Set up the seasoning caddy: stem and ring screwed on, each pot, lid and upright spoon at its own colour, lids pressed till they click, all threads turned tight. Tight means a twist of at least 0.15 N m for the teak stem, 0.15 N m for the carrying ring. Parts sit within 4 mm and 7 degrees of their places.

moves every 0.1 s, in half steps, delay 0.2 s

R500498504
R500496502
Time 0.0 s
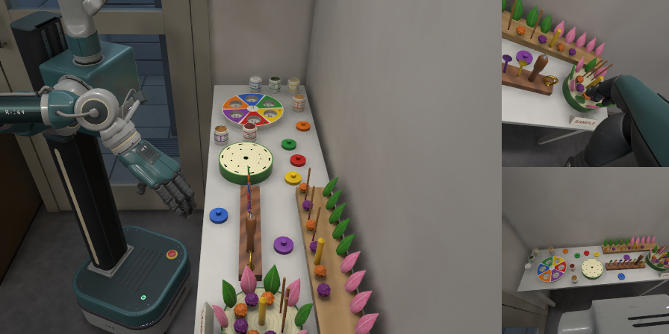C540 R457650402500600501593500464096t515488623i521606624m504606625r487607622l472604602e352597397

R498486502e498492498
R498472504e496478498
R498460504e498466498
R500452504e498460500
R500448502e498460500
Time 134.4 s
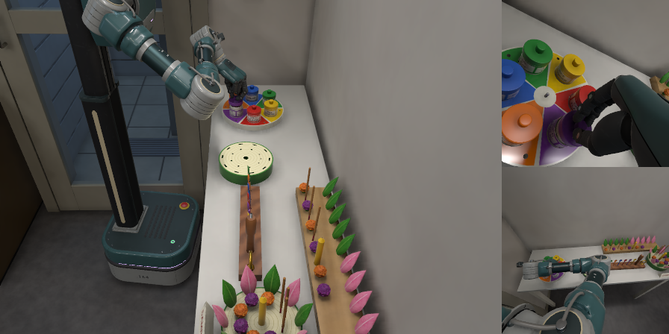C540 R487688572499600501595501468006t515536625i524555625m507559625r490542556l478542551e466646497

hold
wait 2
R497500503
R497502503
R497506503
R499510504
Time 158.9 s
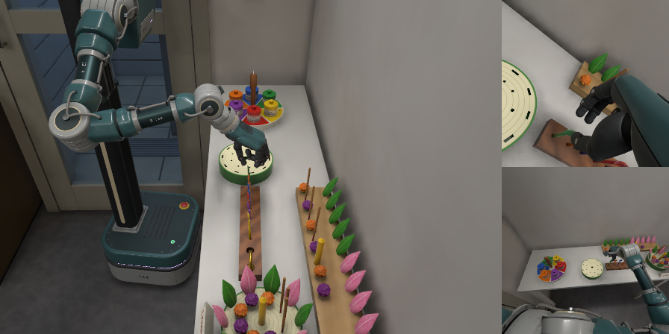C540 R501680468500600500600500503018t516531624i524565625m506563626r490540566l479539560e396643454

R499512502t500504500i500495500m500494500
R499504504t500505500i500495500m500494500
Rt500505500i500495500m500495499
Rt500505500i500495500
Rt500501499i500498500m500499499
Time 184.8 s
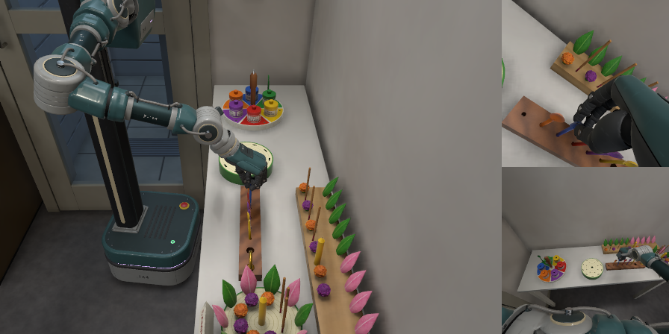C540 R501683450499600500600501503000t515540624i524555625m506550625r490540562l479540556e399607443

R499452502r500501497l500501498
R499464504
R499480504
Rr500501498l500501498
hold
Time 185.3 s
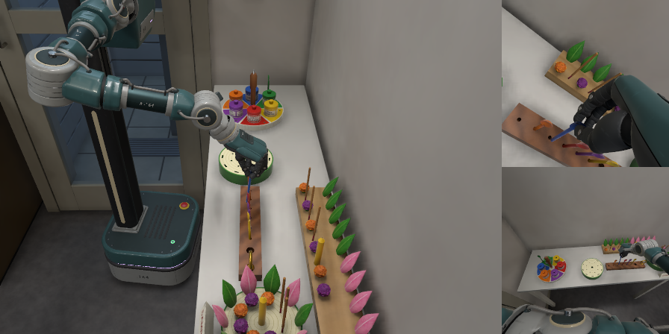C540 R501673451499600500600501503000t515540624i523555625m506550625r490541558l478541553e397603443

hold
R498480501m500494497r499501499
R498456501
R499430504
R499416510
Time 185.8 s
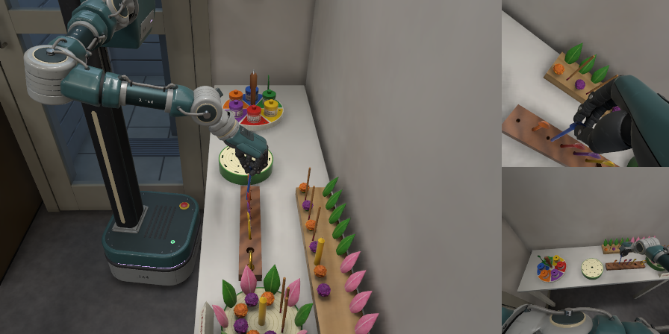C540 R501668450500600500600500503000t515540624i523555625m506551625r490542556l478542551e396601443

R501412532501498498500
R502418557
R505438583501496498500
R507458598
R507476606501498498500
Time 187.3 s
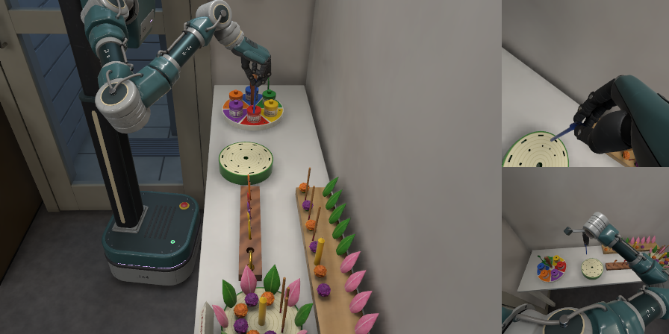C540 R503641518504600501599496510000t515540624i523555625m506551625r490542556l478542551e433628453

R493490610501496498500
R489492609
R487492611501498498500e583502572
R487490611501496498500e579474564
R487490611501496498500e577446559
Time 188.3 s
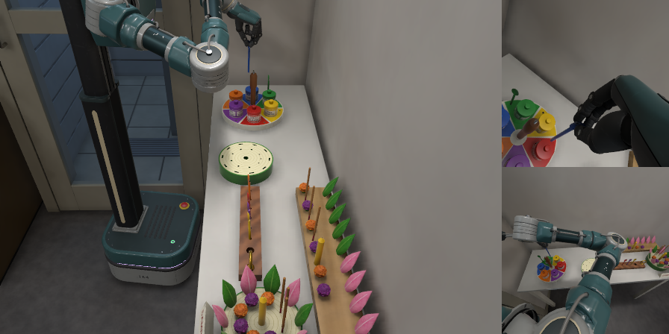C540 R498637573507600503599493515000t515540624i523555625m506551625r490542556l478542551e473619487

R479522602e533464587
R482544593501496498500e524486584
R484566577e514520566
R489588553502496499500e504546545
R494598529503496497500t500514495m499495498r500501500
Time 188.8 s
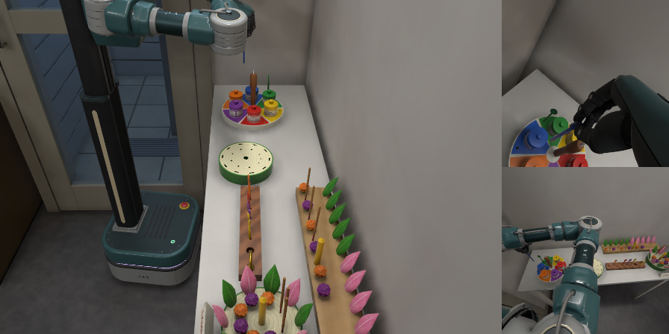C540 R492646601508600502598492518000t515540624i523555625m506551625r490542556l478542551e485608514

R495606509
R496604501501498498500e485570494
R498590499501498498500
R498570501
R498546501
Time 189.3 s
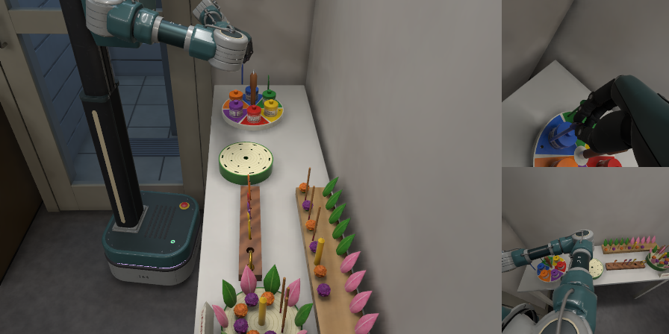C540 R492673604510599504597490520000t514541624i523555625m505551626r490543556l478542551e482624516

R498528501
R498512501
R500504500
hold
hold
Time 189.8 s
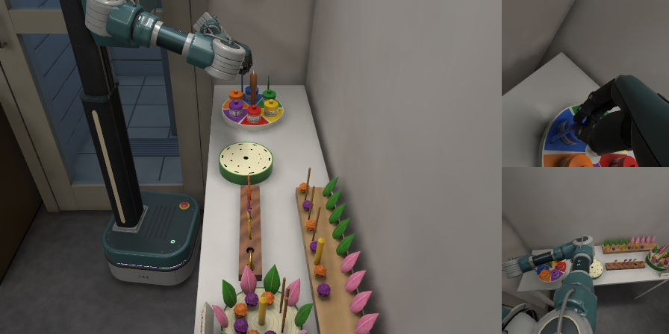C540 R492680604510599504597489520000t514541624i523555625m505551626r490543556l478542551e481628516

hold
hold
R498500501
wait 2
R498500499
R497500497
R497500497
hold
R498500499t501513495i498491496m500493497
hold
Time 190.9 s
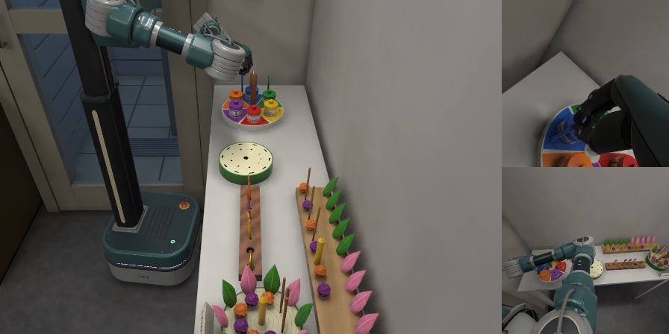C540 R492680604510599504597489520000t514541624i523555625m505551626r490543556l478542551e481628515

R498502501
R498504501
R499506502
R499506502
R498500501
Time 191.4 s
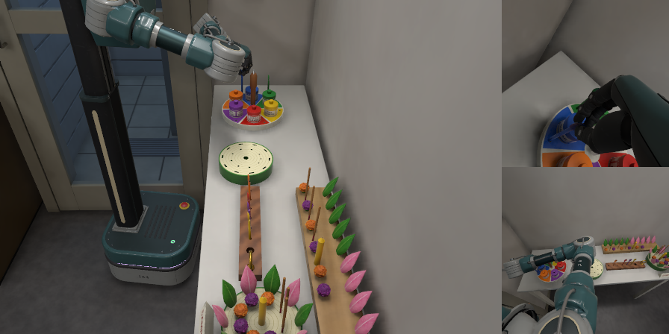C540 R492680603510599504597489520000t514540624i523554625m506551626r490543556l478542551e481628515

hold
hold
hold
hold
hold
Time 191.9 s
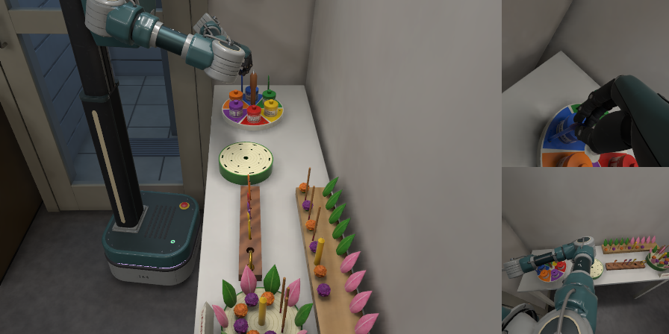C540 R492680603510599504597489520000t514540624i523554625m506551626r490543556l478542551e481628515

hold
R499496502
R499492502
hold
hold
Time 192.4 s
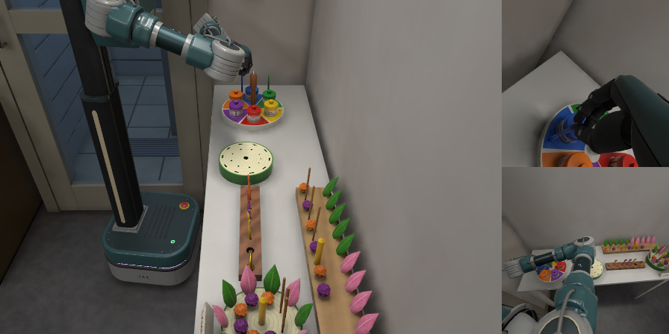C540 R492680603510599504597490520000t514540624i523554625m506551626r490543556l478542551e481628515

R498498501
hold
hold
hold
R500500500
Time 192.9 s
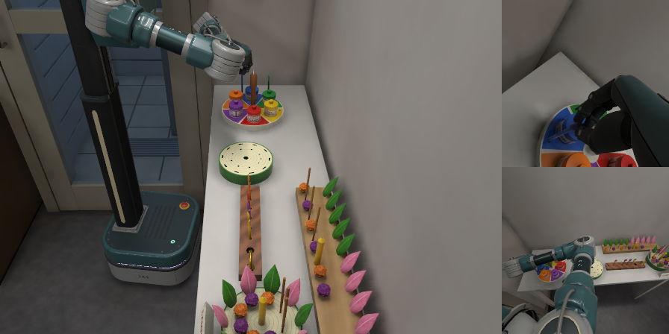C540 R492679603510599504597490520000t514540624i523554625m506551626r490543556l478542551e481628515

R501500498
hold
R498500499
R498504501
R498506501i499493497
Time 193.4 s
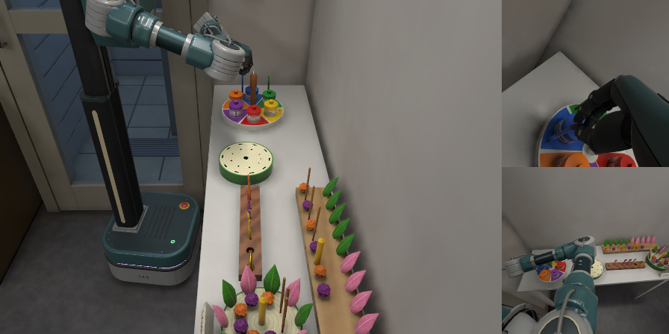C540 R492679603510599504597490520000t514540624i523554625m506551626r490543556l478542551e481628514

R498506501
R498506501
R498506501
R499506504
R499504504
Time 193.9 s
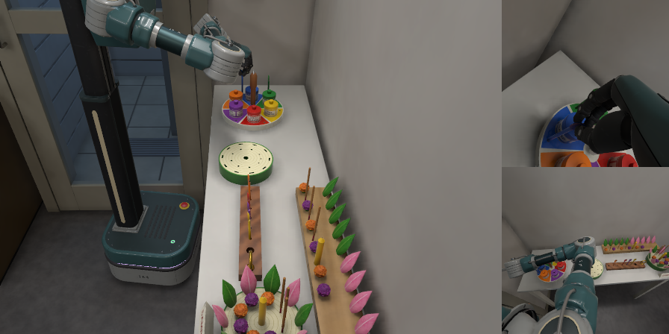C540 R492681603510599504597490520000t514540624i524554625m506551626r490543556l478542551e481629514

R497504503498500499500
R496506505496500499500
R495508509494500500500
R497508510492500500500
R498508508494500500500
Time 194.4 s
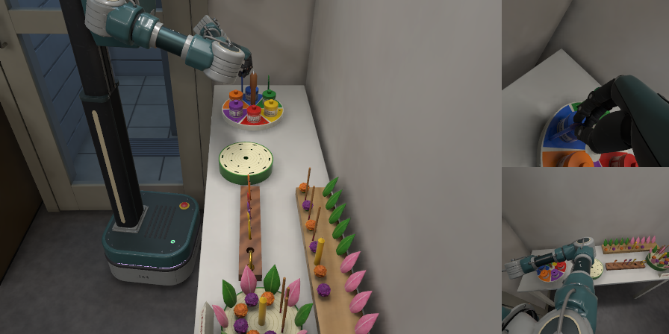C540 R492682603510599502597490520000t514540624i524554625m506551626r490543556l478542551e481629516

R497510503
R498512501
R498512499
R498498501
hold
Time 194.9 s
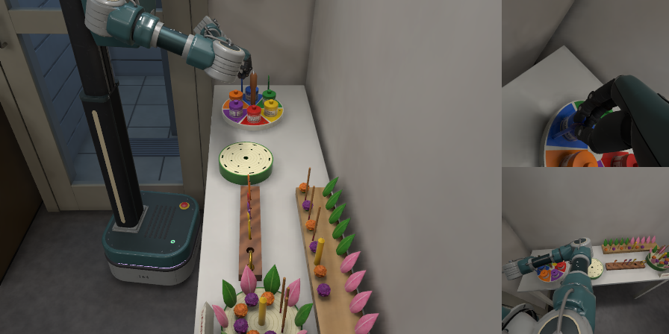C540 R492684604510599499597490521000t514541624i524554625m506551626r490543556l478542551e481630518

R499500502
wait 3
Rt501508497i499495498m500496497
Rt500501500i500499500m500499500
Rt500499500i500501500m500501500
Rt500499500i500502500m500502500
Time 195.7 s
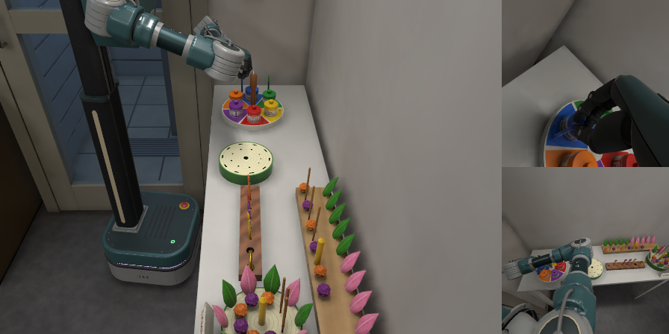C540 R491684604510600499597491521000t515539624i524555625m506551626r490543556l478542551e481630518

Rt500499500i500502500m500502500
Rt500498500i500503500m500503500
Rt500493500i500507500m500510500r500499502l500499502
Rt500488500i500513500m500515500r501497504
Ri500510501r500498506l501498506
Ri500505501r500499504l501499503
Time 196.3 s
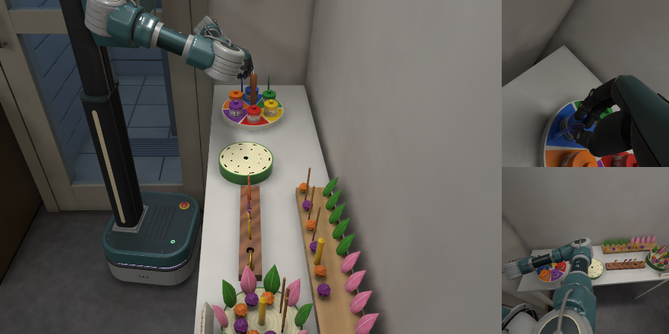C540 R491684604510600499597491521015t515532624i524563625m506562626r490541558l478541552e481630518

hold
Rr500500502l501499503
hold
Rr500500502
Rr500500502l500500502
Rr500500502
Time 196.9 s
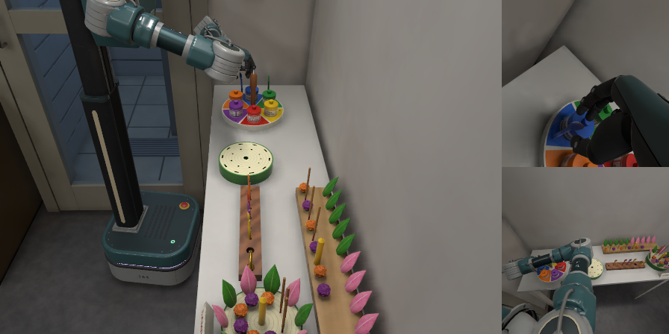C540 R491684604510600499597491521027t515526624i524568626m506568626r490540564l479539559e481630518

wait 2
R498478499
R499454496
R502432486
R504420472499502502500e509454469
R507418446499504502500e503450445
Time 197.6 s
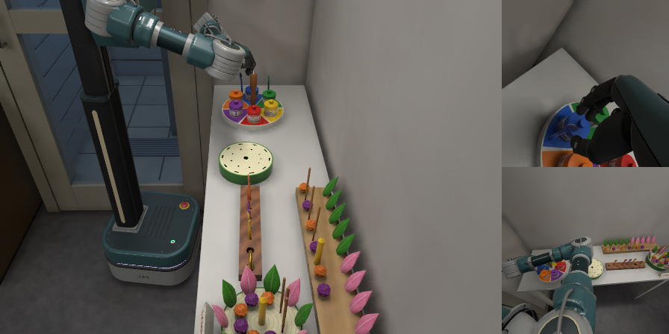C540 R492680604510600499597491521027t515526624i524568626m506568626r490540566l479539560e481628518

R512430420499504502500e492452419
R515454402499504502500
R516474392499504502500
R517492390501504502500
R515502390501504502500e436486384
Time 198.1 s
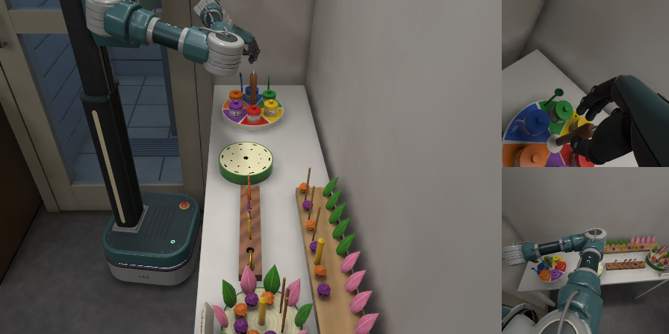C540 R495661584508600499598492518027t515526624i524568626m506568626r490540566l479539560e478616494

R513508389499504502500e426486389
R513508389499504502500e417488399
R511510389499504502500e407486403
R509510390499504502500
R507508390499504502500
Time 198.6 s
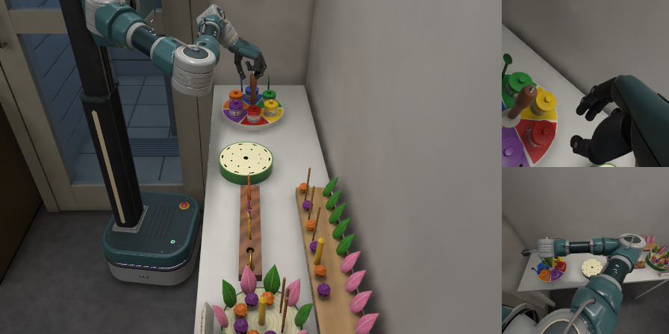C540 R500662557506600499599494514027t515526624i524568626m506568626r490540566l479539560e463614471

R505508389499504504500
R501508388
R501508388499504502500
R499508387501504502500e396478462
R496508389501504502500e404478472
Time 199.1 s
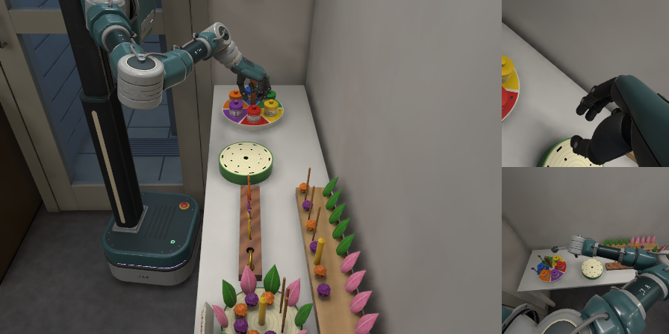C540 R502664524504600499599496511027t515526624i524568626m506568626r490540566l479539560e431609448

R493506388499504502500e410480480
R490508389499504502500e416482486
R490508389499504502500
R488508388499504502500
R488508388499504502500
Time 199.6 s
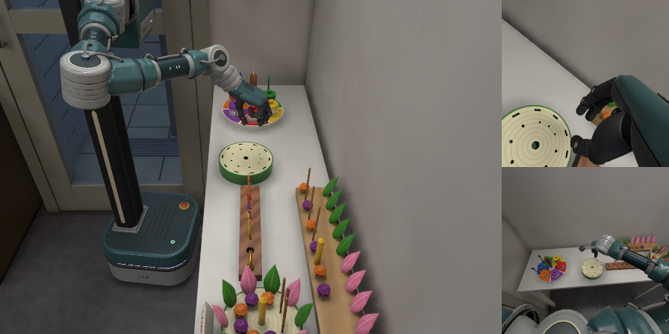C540 R501667493502600500600498507027t515526624i524568626m506568626r490540566l479539560e408604443

R487510392499504502500
R488520405499504502500
R490532424
R493536452
R496534478
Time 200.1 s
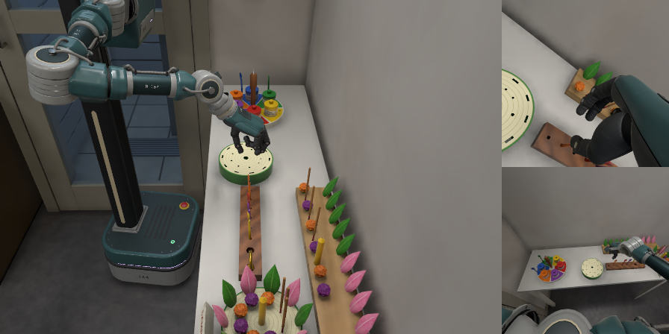C540 R499671465500600500600500504027t515526624i524568626m506568626r490540566l479539560e397602443

R497520495
hold
hold
hold
hold
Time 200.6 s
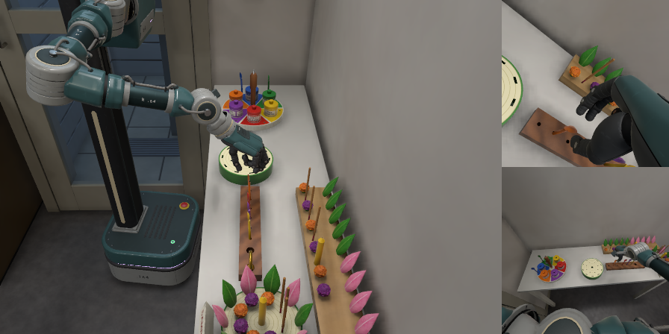C540 R499677460500600500600500504027t515526624i524568626m506568626r490540566l479539560e397603443

hold
R499498504
R498498506
hold
R499498504
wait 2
R506506500500502500500t500505500i500493499m500494499
R515514498
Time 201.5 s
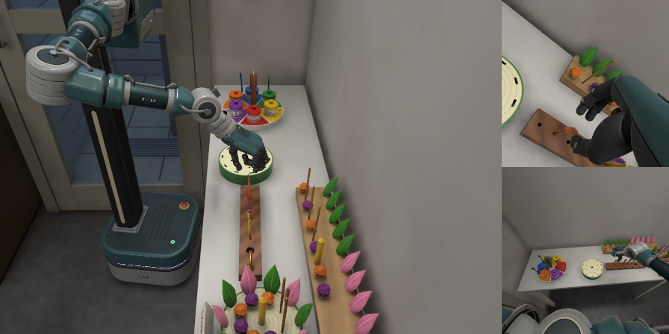C540 R499677460500600500600500504027t515526624i524568626m506568626r490540566l479539560e397603443

R511524499i500494500m500494500
R504530501t500504500i500496500m500495500
R497528503t500504500i500496500m500495500
R498520501500500500500t500504500i500495500m500495500
R498510501t500504500i500495500m500495500
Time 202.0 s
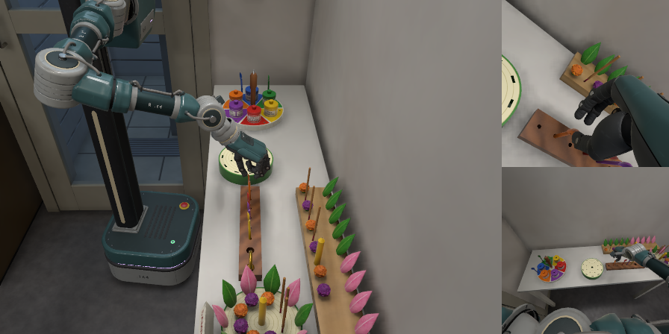C540 R501683460499600500600501503013t515532624i524560625m506560625r490540566l479539560e401604443

Rt500504500i500495500m500495500
Rt500504500i500494500m500495500
Rt500505500m500495500
Rt500503499i499499499m500499499
Rt501509497i498497498m500497498r500500498l500500498
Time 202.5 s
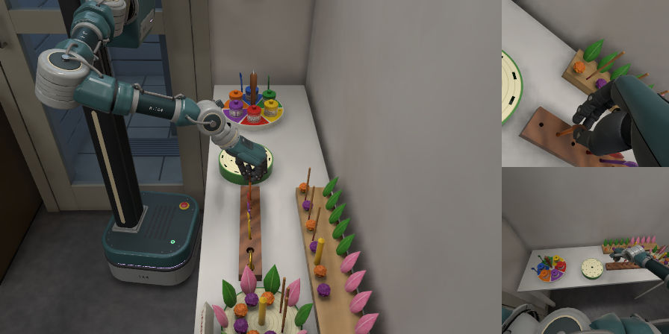C540 R501685459499600500600501503001t515537625i525553626m506553626r490540566l479539560e402605443

Rt502515494i498495497m500495496r500500497
Rt502515494i498493497m500493496l501500497
Ri498492497m499492496r500500497l501501497
Rt501514495r500500497
R499496504t501512496i499493498m499493497l501500498
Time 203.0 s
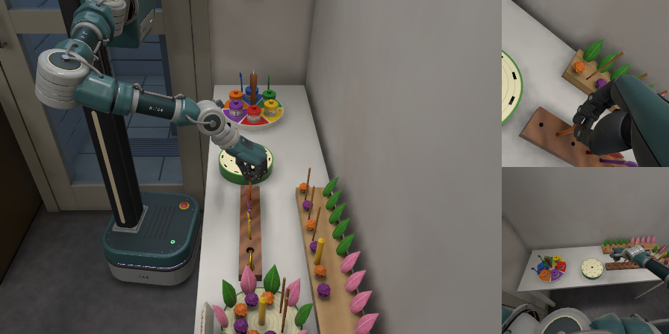C540 R501685459499600500600501503000t515539624i524553625m507553625r490540563l479539557e402605443

R499488504t501509497i499494498m500495498r500500497l500500498
R499476504t501510497i499495498l500500498
R498460501r500501497l500500498
R498448501l500501498
R497452503
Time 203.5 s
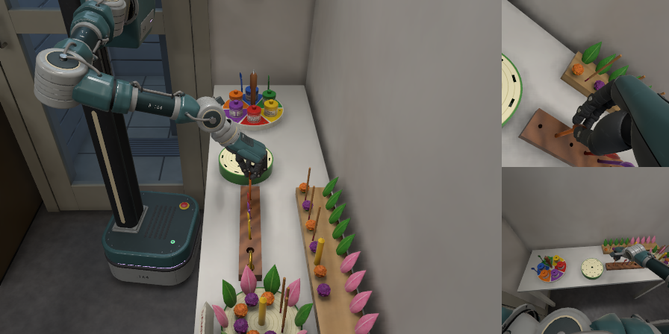C540 R501680459500600500600500503000t515538624i524552625m506553625r490540559l479540553e400604443

R499466504
R499482502r500501499l500501499
hold
hold
Rr499501499
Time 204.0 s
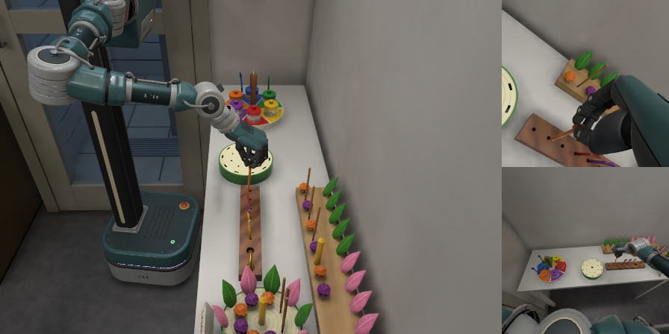C540 R501673459499600500600501503000t515538624i524552625m506553625r490541557l478541552e398603443

R496498505500498500500
R494496521500494500500
R492494543501488498500
R489494568501480498500
R486492584500474500500
R485490598500470500500
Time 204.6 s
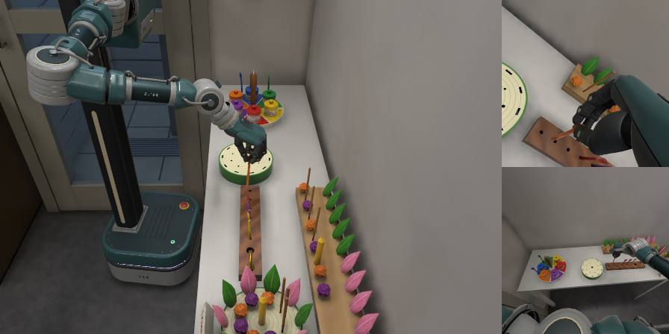C540 R500672465500600500600500509000t515538624i524552625m506553625r490542556l478542551e398603443

R483488603501468498500
R482488607502468499500
R480490607502468501500
R480490607502466501500
R482490607501466498500e539504501
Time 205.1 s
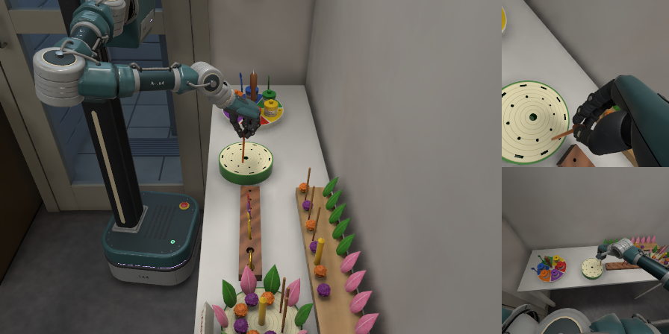C540 R495669494500600501592499539000t515538624i524552625m506553625r490542556l478542551e403604443

R482488605501468498500e547504503
R480488605502468499500e552506507
R480490607502466501500e557508506
R480490607500466500500e569510514
R480490607501468498500e574510519
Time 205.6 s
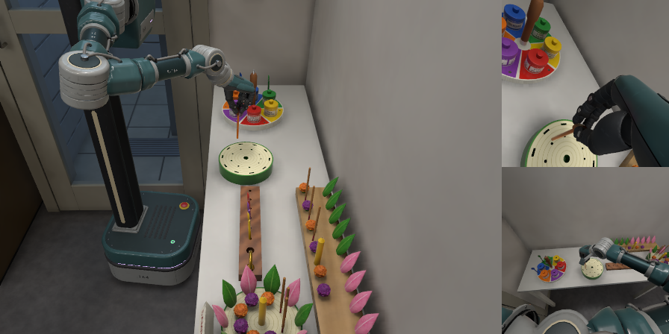C540 R490667518501600502578498563000t515538624i524552625m506553625r490542556l478542551e413606444

R480488607502468499500
R479488604502468499500
R478488606502468499500
R478492606501468498500
R480494607501466498500e591508553
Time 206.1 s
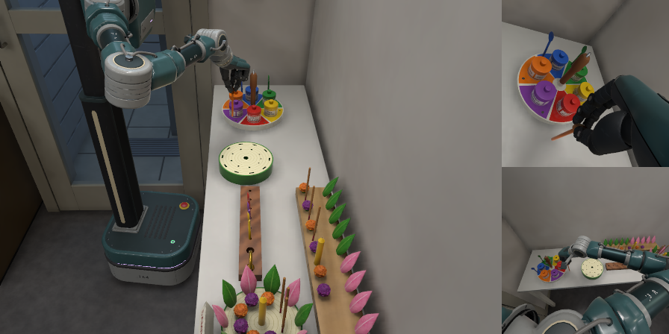C540 R485664546501600503555497583000t515538624i524552625m506553625r490542556l478542551e433608449

R480500607502466501500t500510497i499496499m499494497r500501500e589506559
R479510604502468501500
R479532596501468498500
R482548584501470498500
R487558559502480499500
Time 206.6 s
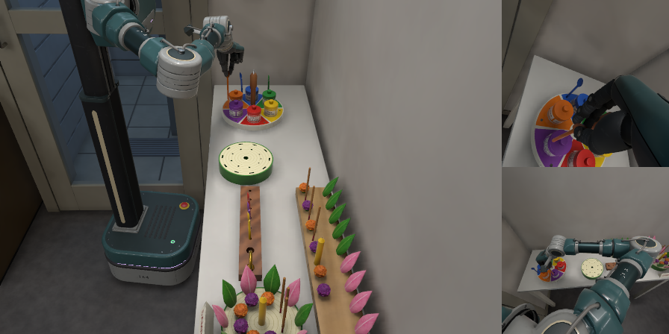C540 R479665574501600504527496596000t515539624i524553626m506553625r490543556l478542551e458612465

R491558531501490498500t501512496i498495498m500493497
R494544513501496498500t501514495i498494497m500493496
R496526505
R499512504m499492496
hold
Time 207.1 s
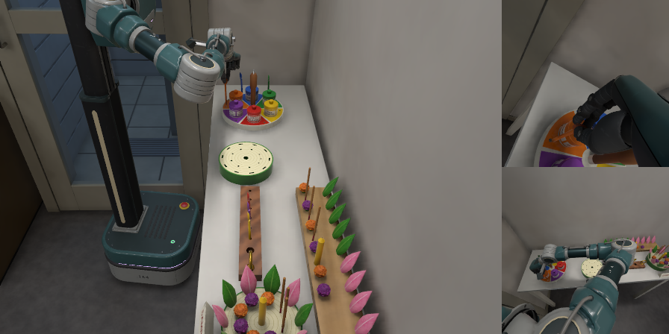C540 R477678584501600505514495599000t515539624i524553625m506553625r490543556l478542551e466621477

hold
Rm500493496
hold
hold
hold
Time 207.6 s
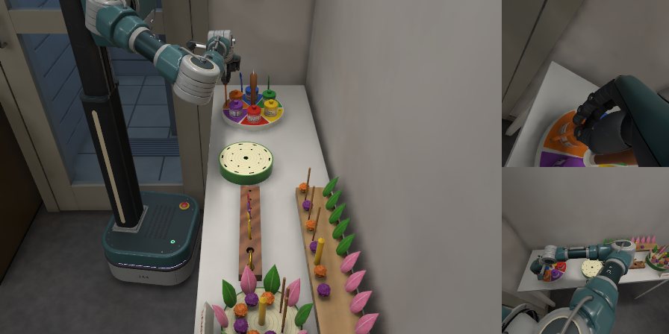C540 R477679584501600505514495599000t515539624i524553625m505552625r490543556l478542551e466622477

R498502501
R498506501
R497506503
R499506504
R499506502
R498506501
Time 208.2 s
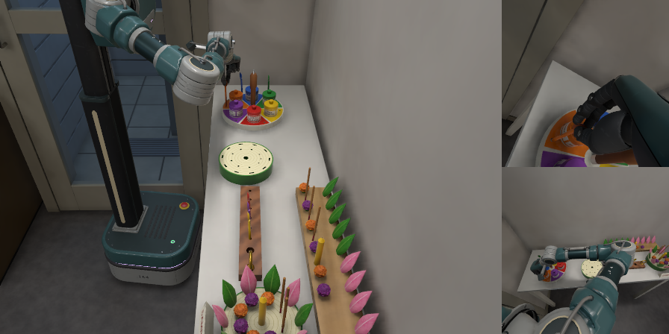C540 R477680584501600505514495599000t515539624i524553625m506552625r490543556l478542551e466623477

R498504501
R498504501
R499508502498500501500t500514494
R499510502497500503500
R499510502497500503500
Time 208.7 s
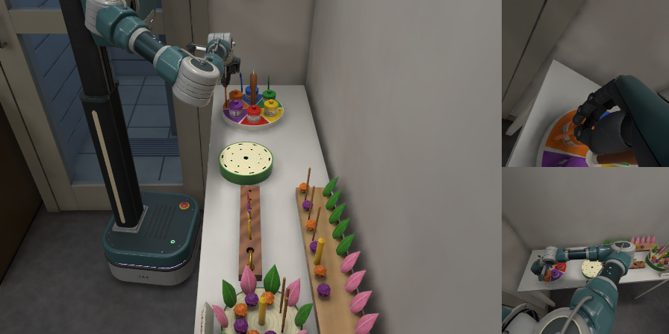C540 R477681584501600505514495599000t515539624i524553625m506552625r490543556l478542551e466624477

R499508502
R499508502
R498508501
hold
hold
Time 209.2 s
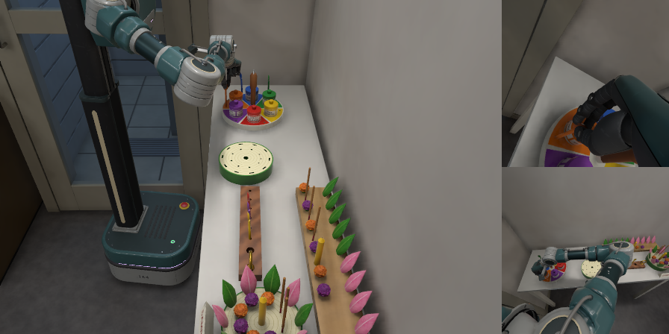C540 R477684584499600503514497599000t515539624i524553625m506552625r490543556l478542551e466624478

R499500502
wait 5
Rt500508498i499497499m500496498
Rt500501500i500499500m500499500
Rt500499500i500501500m500501500
Rt500499500i500502500m500502500
Rt500498500i500502500m500502500
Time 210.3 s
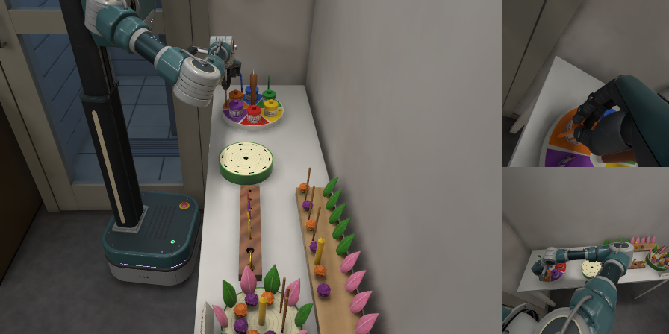C540 R477684584499600503514497599001t515537624i524553625m506553625r490543556l478542551e466625478

Rt500498500i500503500m500503500
Rt500492500i500509500m500509500r500499502l500499502
Rt500489500i500512500m500513500r500500504l500499503
Rt500491500i500510500r500499504l501497504
Ri500506500r500497504l501499505
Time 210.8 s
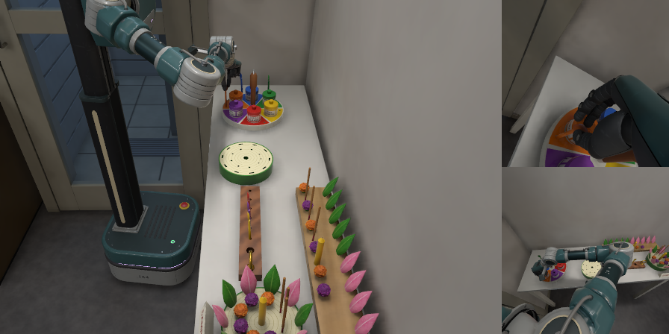C540 R477684584499600503514497599017t515530624i524562625m506563625r490542558l478541553e466625478

Rm501502500r500497504
Rr500499505l500501503
Rl500500502
Rr500500502
Rr500500501
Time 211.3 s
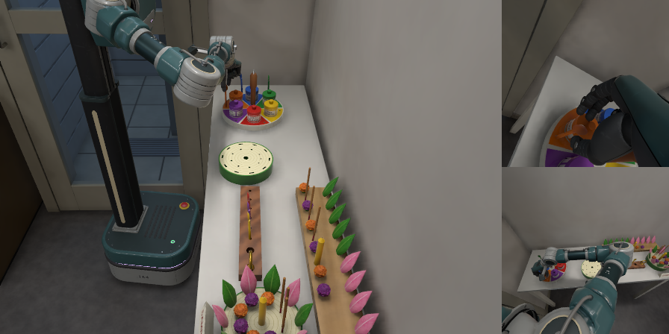C540 R477684584499600503514497599028t515525624i524568625m507568625r490540565l478540559e466625478

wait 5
R498500501
hold
hold
R497484495
R501466482500502500500
R505462454500512500500
